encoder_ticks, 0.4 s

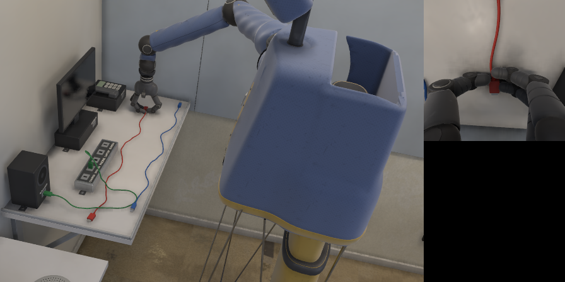R joints 78 65 -111 76 -58 -1 95, 702 -711 2, 1 -5 -100, 99 13 0, 7, tips 0 -19 158, 15 3 159, -15 19 160. Torso joints 903. Base. Camera 25 1228 1289, 14 -81 -57, -96 -25 13
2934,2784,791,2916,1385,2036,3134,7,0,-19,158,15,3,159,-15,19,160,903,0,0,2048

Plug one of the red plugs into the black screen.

2953,2798,801,2937,1359,2030,3137,0,0,-2,148,15,-8,152,-15,3,153,903,0,0,2048
